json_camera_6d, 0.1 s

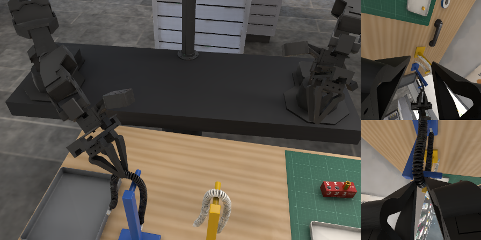R -115 102 633, 57 81 12, 23 -29 93, 14. L 284 -7 667, -31 94 16, -14 12 -98, 38. Camera 740, 0 -73 -68
{"right": {"position": [-0.115, 0.102, 0.633], "rotation": [-0.789, 0.505, 0.350, 0.226, -0.291, 0.930], "gripper": 0.014}, "left": {"position": [0.284, -0.007, 0.667], "rotation": [0.940, 0.328, -0.098, -0.145, 0.122, -0.982], "gripper": 0.038}}

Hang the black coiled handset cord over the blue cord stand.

{"right": {"position": [-0.120, 0.109, 0.638], "rotation": [-0.788, 0.506, 0.350, 0.225, -0.294, 0.929], "gripper": 0.004}, "left": {"position": [0.284, -0.007, 0.667], "rotation": [0.940, 0.327, -0.099, -0.145, 0.122, -0.982], "gripper": 0.038}}
